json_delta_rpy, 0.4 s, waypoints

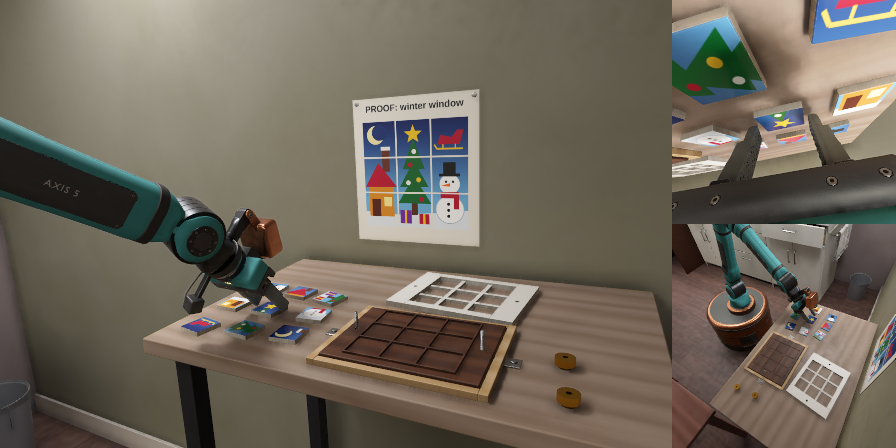R 802 -246 22, 66 -13 -74, 20 98 0, 55. Camera 93 -699 326, 90 39 -20, 39 -92 -6

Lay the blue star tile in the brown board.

{"arm": {"position": {"x": -0.1, "y": -0.3, "z": -0.8}, "grip": 0.39}}
